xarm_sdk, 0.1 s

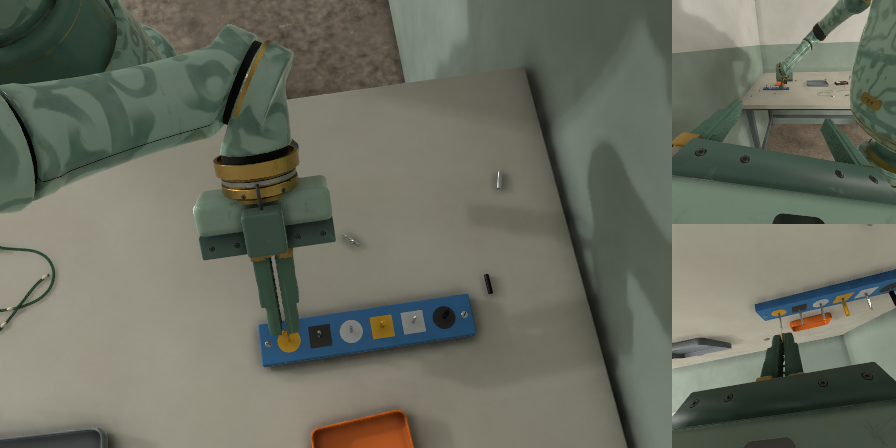R 298 -618 60, -11 -78 -61, 99 -13 0, 4. L 358 108 234, -7 -99 -8, -96 9 -26, 110. Camera 325 -744 658, 7 31 -95, 96 -27 -2
right.set_servo_cartesian([297.7, -618.4, 60.1, 179.9, 52.4, 82.2])
right.set_gripper_position(31)
left.set_servo_cartesian([358.2, 108.0, 233.6, -107.6, -74.5, -167.2])
left.set_gripper_position(850)

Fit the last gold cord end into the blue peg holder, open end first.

right.set_servo_cartesian([297.7, -617.5, 56.7, 179.9, 52.3, 82.2])
right.set_gripper_position(0)
left.set_servo_cartesian([358.3, 107.9, 233.6, -107.6, -74.4, -167.3])
